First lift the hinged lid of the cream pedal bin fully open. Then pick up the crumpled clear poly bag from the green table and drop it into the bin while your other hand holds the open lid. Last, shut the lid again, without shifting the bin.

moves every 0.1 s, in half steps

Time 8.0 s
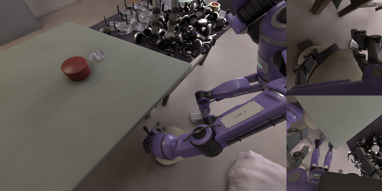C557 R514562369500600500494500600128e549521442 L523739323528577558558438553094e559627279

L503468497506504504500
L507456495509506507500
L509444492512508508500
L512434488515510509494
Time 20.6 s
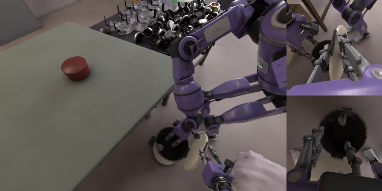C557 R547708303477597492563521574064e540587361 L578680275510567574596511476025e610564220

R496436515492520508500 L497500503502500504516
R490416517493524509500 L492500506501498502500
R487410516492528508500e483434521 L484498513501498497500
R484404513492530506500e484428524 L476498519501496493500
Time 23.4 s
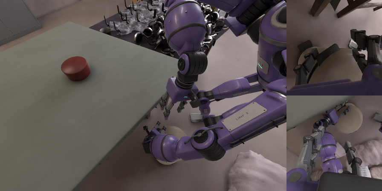C557 R531631313491598483597513521064e531540402 L523737323528576559559438552092e559625276

L502514499497500499500
L502510499497500499500
L500506500497498499500
L502506499
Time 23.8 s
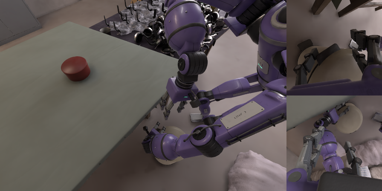C557 R531631313491598483597513521064e531540402 L523739323528576558558438553092e559627279

L500506500
L500506500499500498500
L500506500
L500506500497500499500
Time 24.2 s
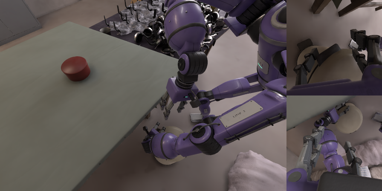C557 R531631313491598483597513521064e531540402 L523741323529576558557438554092e559629281

L500504500
hold
hold
hold
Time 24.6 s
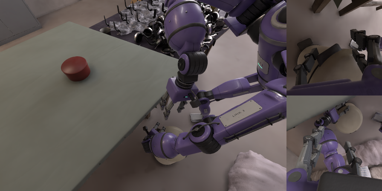C557 R531631313491598483597513521064e531540402 L523741323529577557557438554092e559629282

L489482481
L479462461
L473442453
L474430455502500499500e484440448
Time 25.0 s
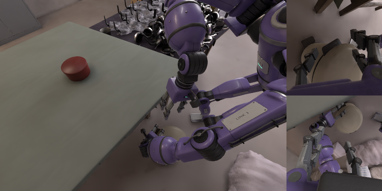C557 R531631313491598483597513521064e531540402 L519732315529577557557438555092e557623276

L477422456e485434445
L482422462e492434447
L485432470e497444458
L488446477e498458470
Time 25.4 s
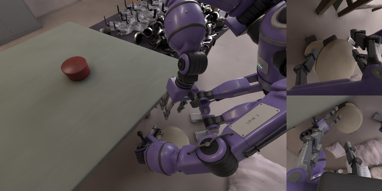C557 R531631313491598483597513521064e531540402 L515716307529577557557438555092e555609264

L494470487e498478486
Le501494497
hold
hold
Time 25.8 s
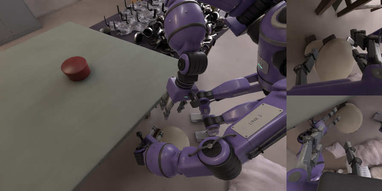C557 R531631313491598483597513521064e531540402 L515714306529577557557438554092e555606262

hold
hold
hold
hold
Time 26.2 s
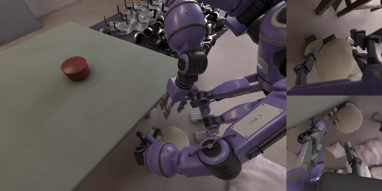C557 R531631313491598483597513521064e531540402 L515714306529576557556438554092e555606262

hold
hold
hold
hold
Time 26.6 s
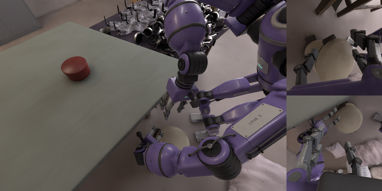C557 R531631313491598483597513521064e531540402 L515714306529576557556438554092e555606262

done
